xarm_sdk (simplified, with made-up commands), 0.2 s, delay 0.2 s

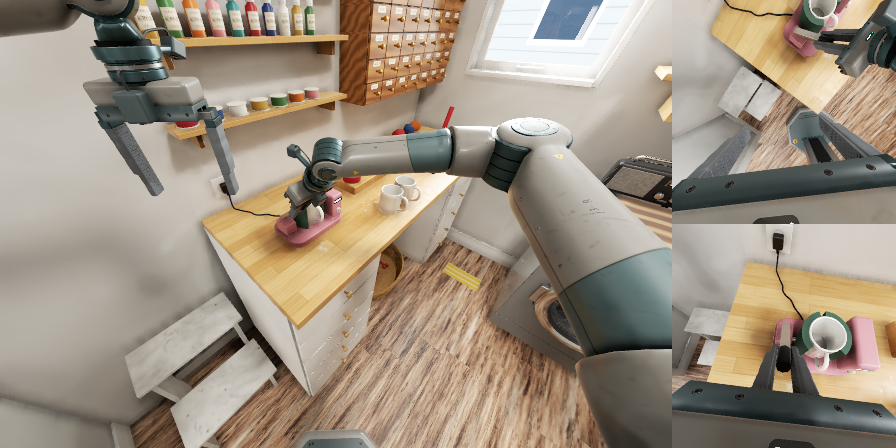R 684 104 147, 40 40 -83, 71 -71 0, 22. L 497 247 351, 0 0 -100, 0 -100 0, 128. Camera 139 -1 568, 75 -2 -66, -3 -100 0
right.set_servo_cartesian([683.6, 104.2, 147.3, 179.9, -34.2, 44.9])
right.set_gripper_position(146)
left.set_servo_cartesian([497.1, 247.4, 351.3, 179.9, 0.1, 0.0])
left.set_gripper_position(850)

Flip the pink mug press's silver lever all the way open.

right.set_servo_cartesian([721.1, 141.5, 181.4, 179.9, -28.0, 45.3])
right.set_gripper_position(77)
left.set_servo_cartesian([497.9, 247.7, 350.8, 180.0, 0.1, 0.0])
